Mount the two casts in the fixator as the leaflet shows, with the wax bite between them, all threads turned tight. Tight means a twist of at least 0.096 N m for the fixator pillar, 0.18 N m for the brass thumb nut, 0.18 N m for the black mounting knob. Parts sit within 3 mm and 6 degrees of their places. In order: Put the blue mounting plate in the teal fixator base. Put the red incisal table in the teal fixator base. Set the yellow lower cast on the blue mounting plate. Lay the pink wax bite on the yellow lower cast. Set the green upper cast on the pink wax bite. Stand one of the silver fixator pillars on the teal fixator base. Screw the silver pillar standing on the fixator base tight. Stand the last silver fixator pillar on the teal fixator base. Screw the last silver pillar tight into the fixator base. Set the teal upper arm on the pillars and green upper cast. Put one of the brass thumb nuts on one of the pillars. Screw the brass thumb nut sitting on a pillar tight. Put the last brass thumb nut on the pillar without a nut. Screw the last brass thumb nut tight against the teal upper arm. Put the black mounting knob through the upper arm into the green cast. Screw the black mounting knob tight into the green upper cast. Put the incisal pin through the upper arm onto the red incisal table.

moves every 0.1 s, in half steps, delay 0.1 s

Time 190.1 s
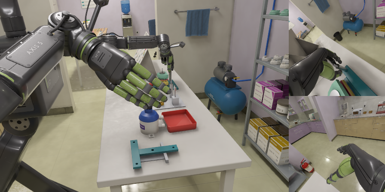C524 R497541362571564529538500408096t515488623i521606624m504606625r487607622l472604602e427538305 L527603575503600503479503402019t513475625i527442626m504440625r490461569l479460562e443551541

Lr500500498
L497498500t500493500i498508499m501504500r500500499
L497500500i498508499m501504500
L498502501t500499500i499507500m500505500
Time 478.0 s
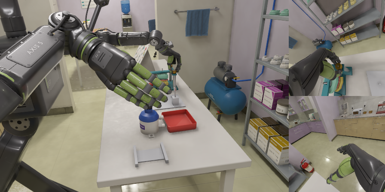C524 R497541362571564529538500408096t515488623i521606624m504606625r487607622l472604602e427538305 L530596544502600500416501446020t515473624i524438626m506438625r490460565l479461559e433547550

Lt501484496i499509497m500509497r500500497
Li498509497r500500497l501499498
Lr500500497l500500498
Lr500500497l500500498
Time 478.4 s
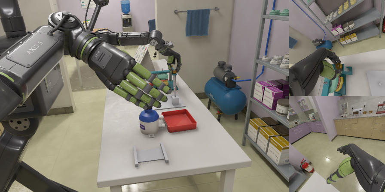C524 R497541362571564529538500408096t515488623i521606624m504606625r487607622l472604602e427538305 L530596544502600500416501446018t515471624i524438625m507438625r490460561l479460555e433547550

Lt501484495r500499497l500500498
hold
Lr500499498l500499498
Lt501483495i499509497m499509496
L497498500500506500500t501482494i499510497m499510496r499499499
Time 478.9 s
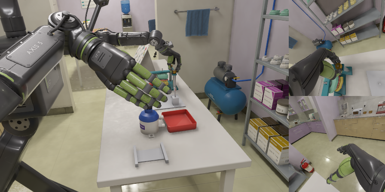C524 R497541362571564529538500408096t515488623i521606624m504606625r487607622l472604602e427538305 L530596544502600500416501446018t515471624i524438625m507438625r490459557l479460552e433547550

L497498500502514499500r499499499l500499499
L497498500502518499500
L498496501500518500500
L498496501500516500500
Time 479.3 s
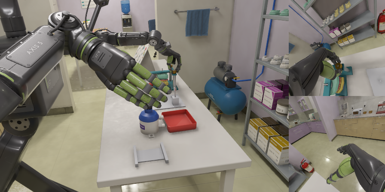C524 R497541362571564529538500408096t515488623i521606624m504606625r487607622l472604602e427538305 L530596544502600500411502455017t515471624i524438625m506438625r490458556l478458551e432547551

L497498500500514500500
L497496500500510500500
hold
hold
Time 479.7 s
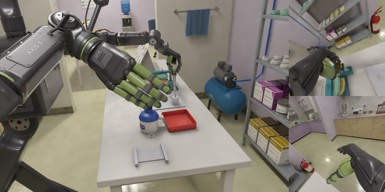C524 R497541362571564529538500408096t515488623i521606624m504606625r487607622l472604602e427538305 L530596544502600500407501463017t516471624i524439625m506439625r490458556l478458551e431547552

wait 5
L497496500500508500500t501478492i497512496m500511495r500499499
L499496498502516499500t501477492
L499496498500518497500
L497496500499518498500m499511495
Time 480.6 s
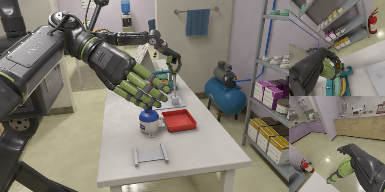C524 R497541362571564529538500408096t515488623i521606624m504606625r487607622l472604602e427538305 L530596544502600500405502469017t516471624i524439625m507439625r490457556l478458551e430547552

L497496500500518500500
L497496500500518500500
hold
hold
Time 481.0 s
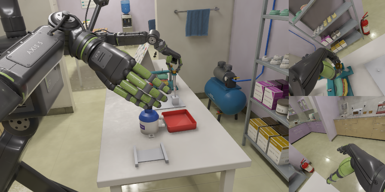C524 R497541362571564529538500408096t515488623i521606624m504606625r487607622l472604602e427538305 L530596544502600499402502482017t516471624i523438625m506439625r490457556l478458551e429548553

hold
L499496498502508499500t500476491i498513495
L499496498502514499500
L497496500500516500500
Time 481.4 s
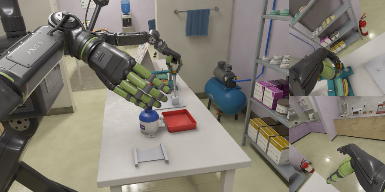C524 R497541362571564529538500408096t515488623i521606624m504606625r487607622l472604602e427538305 L530596544502600500401502485017t516471624i523438625m506439625r490457556l478458551e429548553

L497496500500516500500
hold
hold
hold
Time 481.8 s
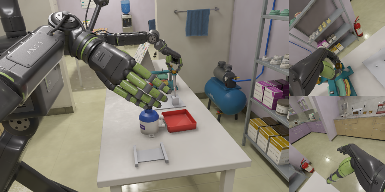C524 R497541362571564529538500408096t515488623i521606624m504606625r487607622l472604602e427538305 L530596544502600500400502495017t516470624i523438625m506439625r490457556l478458551e429548553

L499496498500508500500t500472489i498515494m500514493
L499496498500514500500
L497496500502516499500
L497496500502516499500t500471488
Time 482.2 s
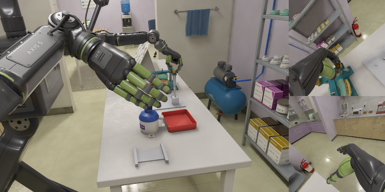C524 R497541362571564529538500408096t515488623i521606624m504606625r487607622l472604602e427538305 L530596544502600499400502500017t515471624i524439625m507439625r490457556l478458551e429549553

L499496498500510500500
hold
hold
hold
